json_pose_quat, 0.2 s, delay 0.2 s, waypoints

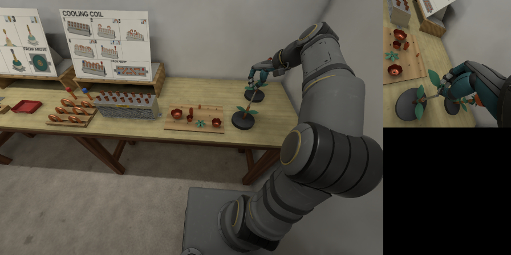R 495 -42 214, 0 0 -100, 83 56 0, 7, tips 13 27 105, 20 47 105, 6 47 106. Camera 14 164 547, 61 5 -79, 8 -100 0
{"arm": {"position": [0.495, -0.042, 0.214], "rotation": [0.001, 0.471, 0.882, -0.001], "gripper": 0.007, "thumb": [0.013, 0.027, 0.105], "index": [0.020, 0.047, 0.105], "middle": [0.006, 0.047, 0.106]}}

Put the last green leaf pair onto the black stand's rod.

{"arm": {"position": [0.493, -0.057, 0.216], "rotation": [0.001, 0.444, 0.896, 0.000], "gripper": 0.000, "thumb": [0.013, 0.034, 0.103], "index": [0.019, 0.043, 0.105], "middle": [0.005, 0.043, 0.104]}}
